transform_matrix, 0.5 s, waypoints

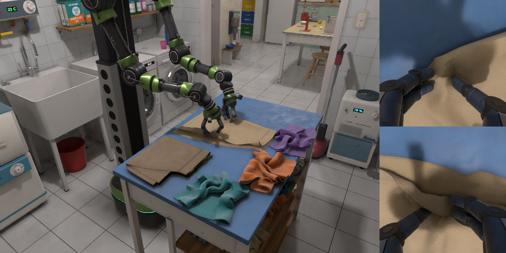R 607 -75 886, 0 -1 -100, -90 -44 0, 26, tips 0 -22 146, 12 20 147, -12 22 147. L 610 106 885, 0 0 -100, 87 -50 0, 25, tips 0 22 146, 12 -20 147, -12 -20 146. Base. Camera 1222 -1120 1638, -50 70 -51, 82 57 -3
right matrix: 0.442 -0.897 0.003 0.607 -0.897 -0.442 -0.008 -0.075 0.008 0.001 -1.000 0.886; gripper: 0.026; thumb: 0.000 -0.022 0.146; index: 0.012 0.020 0.147; middle: -0.012 0.022 0.147
left matrix: 0.497 0.868 0.003 0.610 0.868 -0.497 0.001 0.106 0.002 0.002 -1.000 0.885; gripper: 0.025; thumb: 0.000 0.022 0.146; index: 0.012 -0.020 0.147; middle: -0.012 -0.020 0.146
base: 0.000 0.000 0.000

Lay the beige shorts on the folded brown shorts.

right matrix: 0.442 -0.897 0.003 0.607 -0.897 -0.442 -0.008 -0.079 0.008 0.001 -1.000 0.889; gripper: 0.042; thumb: 0.000 -0.030 0.145; index: 0.012 0.029 0.147; middle: -0.012 0.029 0.147
left matrix: 0.486 0.874 0.001 0.611 0.874 -0.486 0.001 0.105 0.001 0.000 -1.000 0.887; gripper: 0.042; thumb: 0.000 0.030 0.146; index: 0.012 -0.029 0.147; middle: -0.012 -0.029 0.147
